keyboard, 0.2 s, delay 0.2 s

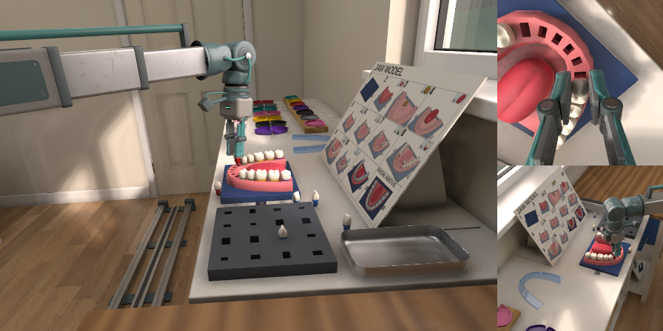R -51 258 785, -9 99 -10, -71 1 70, 16. Base. Camera 338, -2 36 93, 100 6 0

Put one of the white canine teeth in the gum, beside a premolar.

> f5 x15
